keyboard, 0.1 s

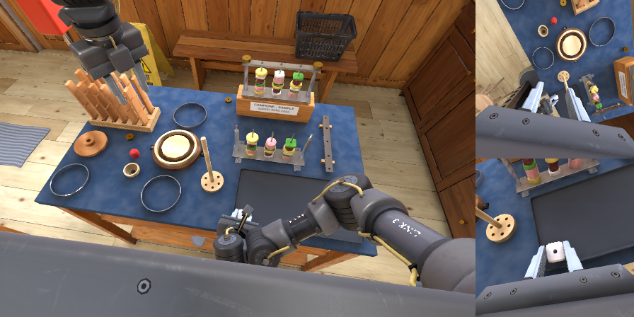R 17 718 232, 17 71 68, 97 0 -25, 33. L -227 334 378, 0 100 0, 71 0 70, 44. Base. Head 7 58. Camera 755, 0 85 53, 100 0 0

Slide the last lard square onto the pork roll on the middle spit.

R> d6 r15 w13 x6
